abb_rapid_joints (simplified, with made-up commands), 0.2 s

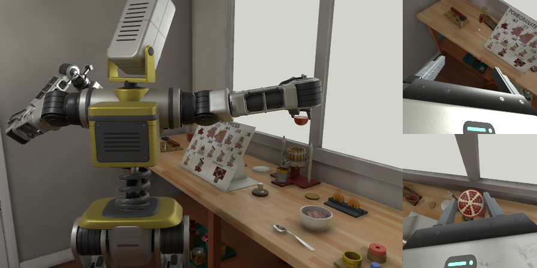R joints 56 108 -57 100 -112 47 43, 411 -648 327, 63 -44 -64, -57 -82 0, 61. L joints 55 47 -20 112 -109 87 7, 517 215 379, 63 -44 -64, -58 -82 0, 110. Torso joints 459. Base. Camera -930 -177 551, 98 -3 -22, -3 -100 0
T_ROB_R: MoveAbsJ [56.1,107.6,-56.9,99.6,-111.8,46.9,42.9], v10, fine, tool0;
T_ROB_R: g_MoveTo 60.6;
T_ROB_L: MoveAbsJ [55.0,47.5,-20.5,111.9,-108.7,86.6,6.9], v10, fine, tool0;
T_ROB_L: g_MoveTo 110.0;
Set_torso [458.9];
Set_base [0.0,0.0,0.0];

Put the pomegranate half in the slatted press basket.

T_ROB_R: MoveAbsJ [54.8,104.8,-58.5,97.9,-115.2,44.9,45.4], v150, fine, tool0;
T_ROB_R: g_MoveTo 58.2;
Set_base [-0.2,0.0,0.0];
